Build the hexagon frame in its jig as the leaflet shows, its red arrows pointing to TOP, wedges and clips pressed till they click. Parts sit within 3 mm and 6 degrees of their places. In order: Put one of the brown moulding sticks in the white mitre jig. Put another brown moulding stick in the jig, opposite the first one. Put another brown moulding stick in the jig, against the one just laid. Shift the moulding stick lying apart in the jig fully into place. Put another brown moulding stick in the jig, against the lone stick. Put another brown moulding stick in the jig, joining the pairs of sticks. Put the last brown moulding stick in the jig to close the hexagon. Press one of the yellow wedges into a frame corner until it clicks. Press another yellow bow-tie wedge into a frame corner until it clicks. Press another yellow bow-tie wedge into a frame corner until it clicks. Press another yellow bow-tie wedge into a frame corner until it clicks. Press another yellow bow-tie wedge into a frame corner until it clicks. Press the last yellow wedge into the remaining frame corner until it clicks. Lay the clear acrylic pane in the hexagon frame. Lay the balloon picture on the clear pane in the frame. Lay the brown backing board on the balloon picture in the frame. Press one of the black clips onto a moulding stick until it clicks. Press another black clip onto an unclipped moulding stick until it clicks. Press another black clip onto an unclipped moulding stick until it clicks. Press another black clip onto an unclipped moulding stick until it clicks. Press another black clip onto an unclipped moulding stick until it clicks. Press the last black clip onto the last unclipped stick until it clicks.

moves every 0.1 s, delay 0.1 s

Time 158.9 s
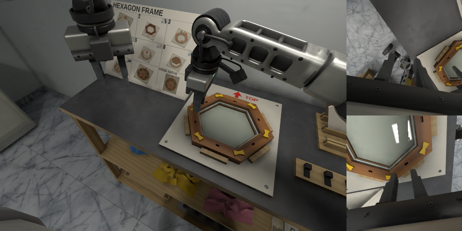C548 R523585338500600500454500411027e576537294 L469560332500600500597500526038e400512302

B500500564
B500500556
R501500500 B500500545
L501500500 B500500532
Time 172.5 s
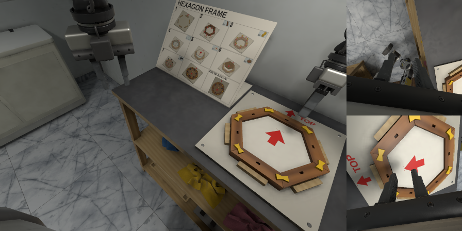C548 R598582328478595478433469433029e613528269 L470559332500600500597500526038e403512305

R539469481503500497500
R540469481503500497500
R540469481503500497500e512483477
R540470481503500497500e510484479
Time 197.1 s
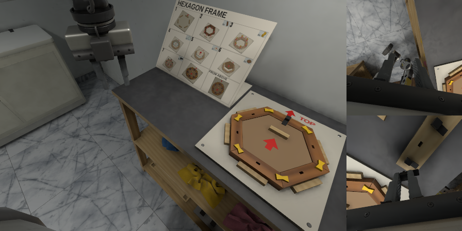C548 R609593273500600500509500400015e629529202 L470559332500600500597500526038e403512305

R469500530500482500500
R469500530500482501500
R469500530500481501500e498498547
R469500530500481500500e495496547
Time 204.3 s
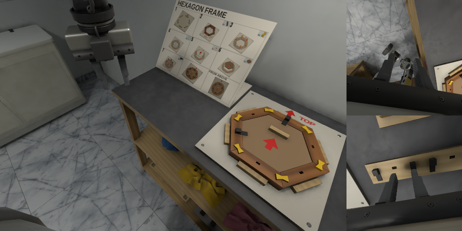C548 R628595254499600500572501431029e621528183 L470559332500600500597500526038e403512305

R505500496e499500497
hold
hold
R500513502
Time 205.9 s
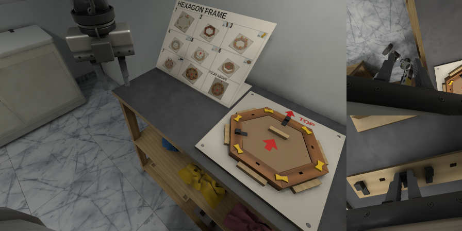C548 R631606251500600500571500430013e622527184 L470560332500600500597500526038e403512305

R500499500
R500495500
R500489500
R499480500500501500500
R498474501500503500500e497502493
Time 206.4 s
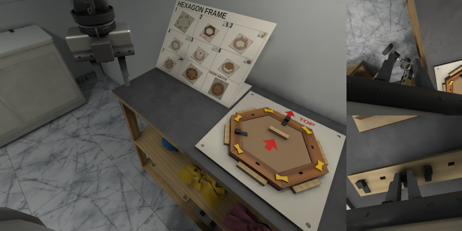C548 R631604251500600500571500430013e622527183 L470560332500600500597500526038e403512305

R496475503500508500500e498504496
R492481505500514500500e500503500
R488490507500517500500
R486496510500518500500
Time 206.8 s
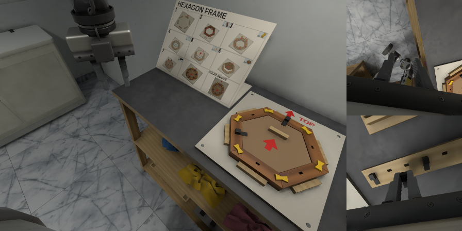C548 R629594252500600500562500421013e621528181 L470560332500600500597500526038e403512305

R485499511500519501500
R485500510500519501500
R484500510500519500500
R484500510500519500500
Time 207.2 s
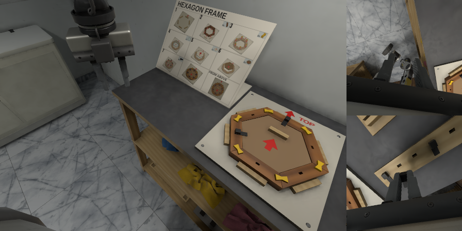C548 R622593257499600500537500407013e623528185 L470560332500600500597500526038e403512305

R484500510501519500500
R485500510501519500500
R484500510500519500500
R484500510500519500500
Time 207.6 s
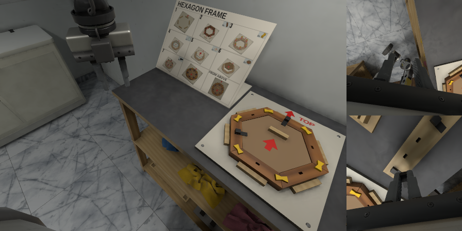C548 R615593261500600501509501400013e625528190 L470560332500600500597500526038e403512305

R485500510500519500500
R485500510500519501500
R484500511500519501500
R484500511500519500500
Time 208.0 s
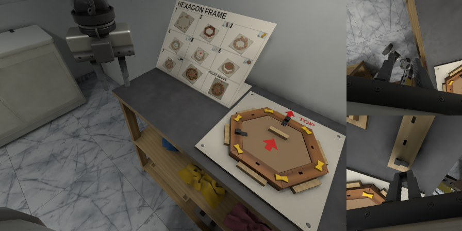C548 R609593266500600500480500402013e628528197 L470560332500600500597500526038e403512305

R485500510500519500500
R485500509500519500500
R484500510500519500500
R484500511501519500500
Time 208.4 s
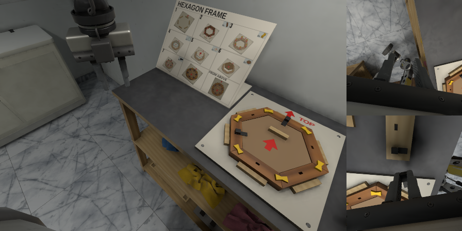C548 R603593270500600500455500410013e630529204 L470560332500600500597500526038e403512305

R485500511501519500500
R485500510500519500500
R484500510500519500500e502498522
R484500510500519500500e502497522
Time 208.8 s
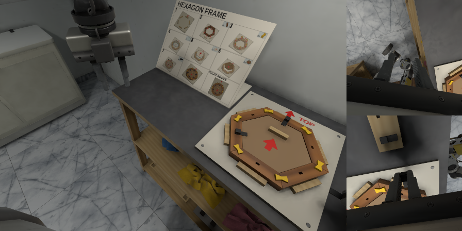C548 R595593275500600500429500430013e631529213 L470560332500600500597500526038e403512305

R484500510500519500500
R484500510500519501500
R484500510500519501500
R485500510500519500500
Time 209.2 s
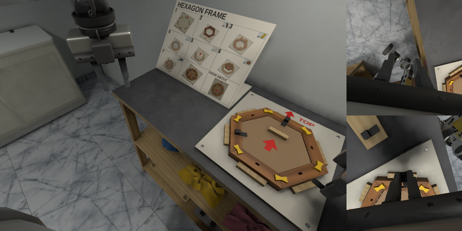C548 R588593280500600500412500453013e631529223 L470561332500600500597500526038e403513305

R485500510500519500500
R484500510500519500500
R484500510501519500500e496498522
R485500510501519500500
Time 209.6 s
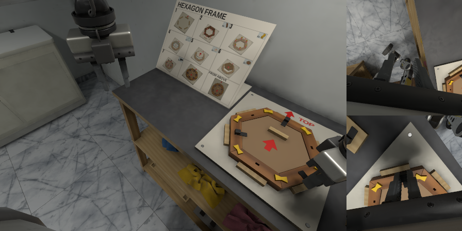C548 R581593284500600500402500480013e630530232 L470561332500600500597500526038e403513305

R485499510500519500500
R484500510500519500500
R484500511500519500500
R484500510500519500500
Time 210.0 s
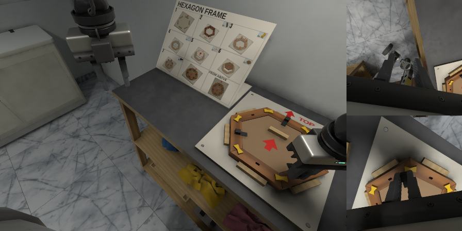C548 R574593289500600500400500510013e628529242 L470560332500600500597500526038e403512305

R485500510500519500500
R485500510500519500500
R484500510500519501500
R485501510500519500500
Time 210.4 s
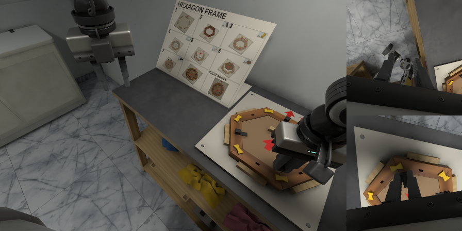C548 R567593293501600500408501538013e625530251 L470560332500600500597500526038e403512305

R486504509500519500500e491500517
R487507509501519500500
R490509506501515500500
R494510504500510500500
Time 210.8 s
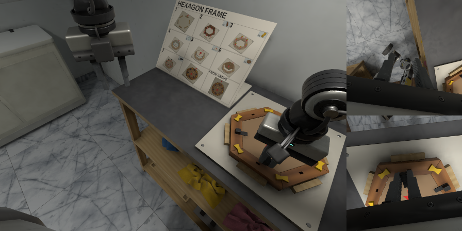C548 R561594298501600500423500563013e621530258 L470560332500600500597500526038e403512305

R497507502500506500500
hold
hold
hold
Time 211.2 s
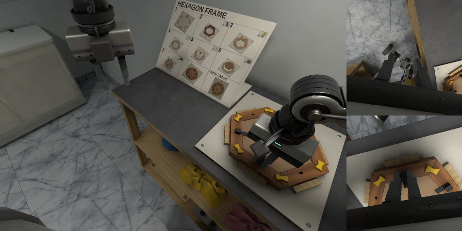C548 R559597299501600500429500571013e620532261 L470560332500600500597500526038e403512305

R501500500
R502500502
R503500503500500501500
R503502503
R502504501
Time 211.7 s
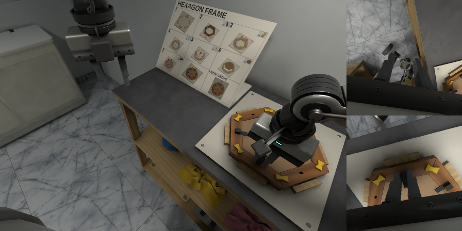C548 R560597299500600500429500571013e620532260 L470560332500600500597500526038e403512305

R501505500
R500506500
R500506500
R500508500
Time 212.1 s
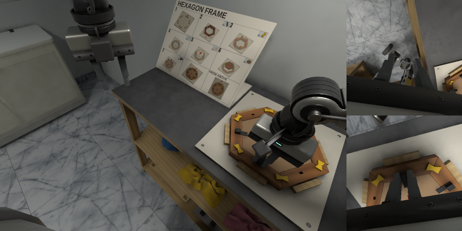C548 R561599300500600500429499571013e620533260 L470560332500600500597500526038e403512305

R500507500
R500506500
R500508500
R500510500
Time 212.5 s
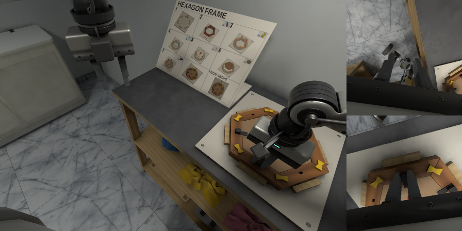C548 R561601300500600501429499571013e620534260 L470560332500600500597500526038e403512305

R500511500
R500500500
hold
R500501501
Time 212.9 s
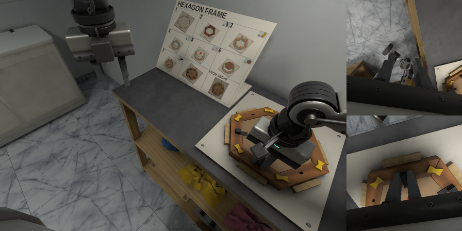C548 R560601299500600500429500571013e620534260 L470560332500600500597500526038e403512305

hold
hold
hold
R500500500
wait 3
R500500500500500500511
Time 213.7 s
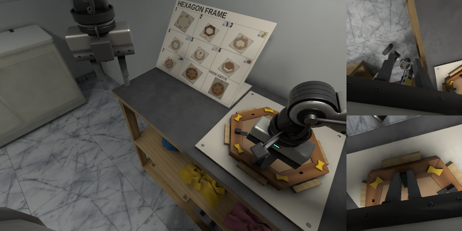C548 R561601300500600500429500571013e620534260 L470560332500600500597500526038e403512305

hold
hold
hold
R500499500
R500494500
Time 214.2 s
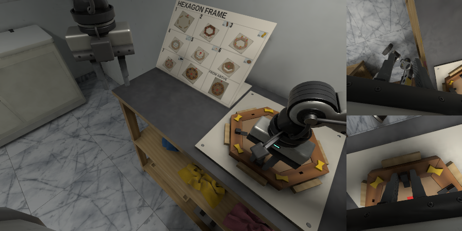C548 R561601300500600500429500571024e620534260 L470560332500600500597500526038e403512305

R501489500
R504488497
R510489494500500500504
R522493488
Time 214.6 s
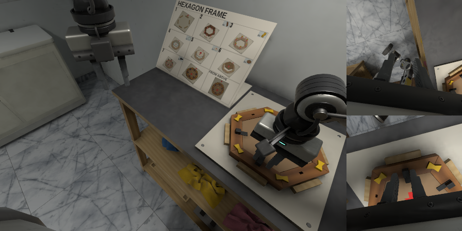C548 R562596299500600500429500571025e621533259 L470560332500600500597500526038e403512305

R533497480
R542500475
R545501474499499500500
R546500473
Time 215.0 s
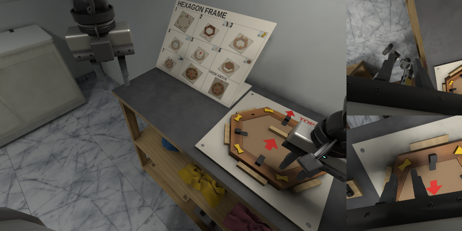C548 R577595290500600501429499571028e628531243 L470560332500600500597500526038e403512305

R546500473
R546500473
R546500473
R544500474
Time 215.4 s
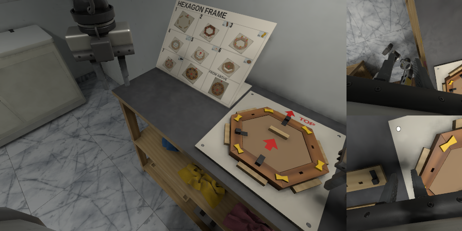C548 R597595278499600500429499570028e631530217 L470560332500600500597500526038e403512305

R540500476
R530500483
R518500490
R508501495
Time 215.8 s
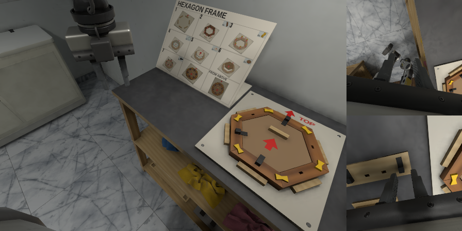C548 R612595268499600500429499570028e629528200 L470560332500600500597500526038e403512305

hold
R500500500
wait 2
R500502500
R500514501500501499500
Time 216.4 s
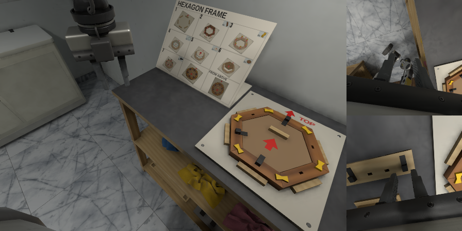C548 R614595268500600500429500570028e628528198 L470560332500600500597500526038e403512305

R499525501
R499523501
R500516500
R501510500
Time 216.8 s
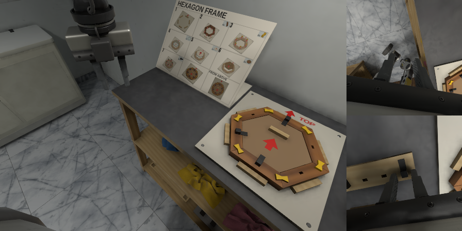C548 R613602268500600500429501571028e629528200 L470560332500600500597500526038e403512305

R500506500
R500503500
hold
hold
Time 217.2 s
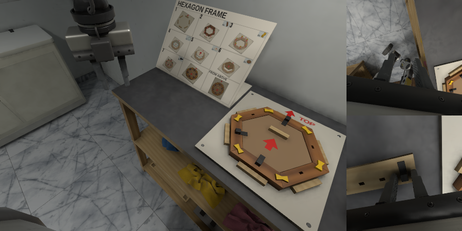C548 R614606268500600500429500571028e629529201 L470560332500600500597500526038e403512305

R500500500500500500472
hold
hold
hold
R500499500
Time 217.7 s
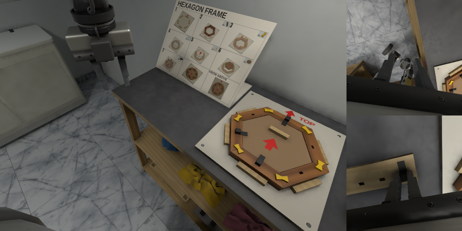C548 R614606268500600500429500571013e629529201 L470560332500600500597500526038e403512305

R500496500
R500491500
R499483501
R498475503500498500500
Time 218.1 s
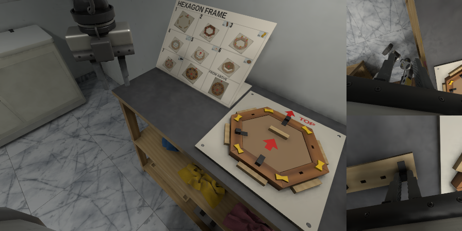C548 R614603268501600500429501571013e629528201 L470560332500600500597500526038e403512305

R494473511500494500500
R489475520500489500500
R483483531500486500500
R479491539500484500500e506501547 Le500501500
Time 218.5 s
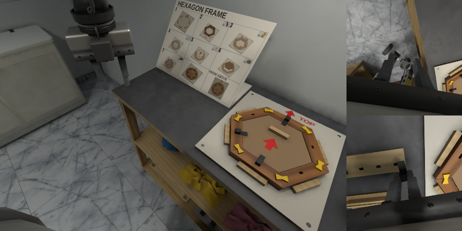C548 R610592274501600500421500562013e630528204 L470560332500600500597500526038e403512305

R476496543500483500500
R476498544500484500500
R475500543500484501500
R475500544500484500500
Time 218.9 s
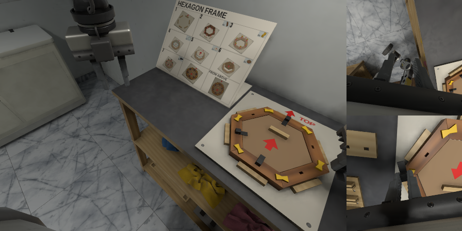C548 R600591293500600499409501541013e631529226 L470560332500600500597500526038e403512305

R475500545501484500500
R475500544501483500500
R476500543501483500500
R476500544500484500500e477499544
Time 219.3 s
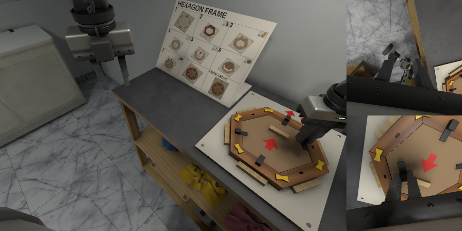C548 R589590313500600500401500516013e626529248 L470560332500600500597500526038e403512305

R476501544500484500500e474498542
R476502543501484500500e471499540
R478508541501484500500
R480513536501484500500
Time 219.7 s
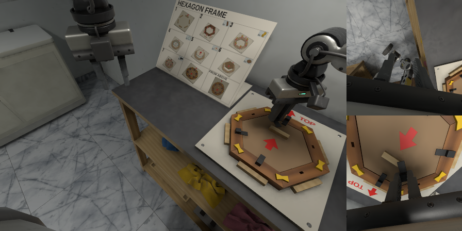C548 R579591332500600499400500491013e615529268 L470560332500600500597500526038e403512305

R486514526501487500500
R492511516501491500500
R497506507
hold
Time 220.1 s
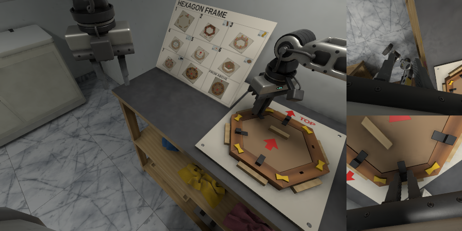C548 R573596342500600500403500475013e604532278 L470559332500600500597500526038e403512305

R501501500500500500500
hold
hold
hold
R499500502
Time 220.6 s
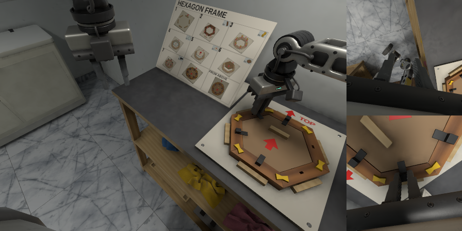C548 R573597343500600500403500474013e604532278 L470559332500600500597500526038e403512305

R499500504
R498501505499499500500
R499503503
R499505501
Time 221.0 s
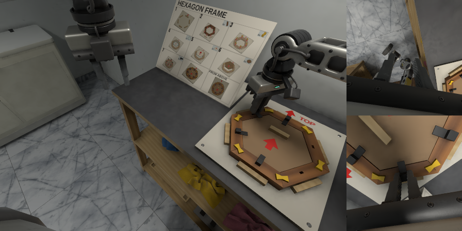C548 R573597344500600499404500473013e602532279 L470559332500600500597500526038e403512305

R500506500
R500505500
R500505500
R500506500
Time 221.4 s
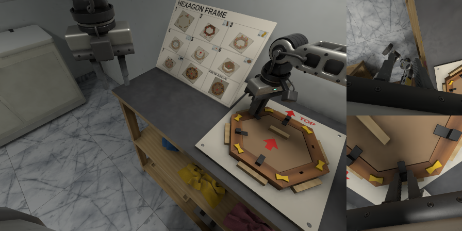C548 R572599344500600499404500473013e602534280 L470559332500600500597500526038e403512305

R500506500
R500506500
R500509500
R500511500
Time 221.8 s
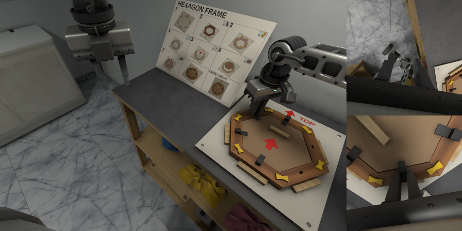C548 R573600345500600500404500473013e602534280 L470559332500600500597500526038e403512306

R500512500
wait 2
R500506500
R500501500500500500511
R500500500
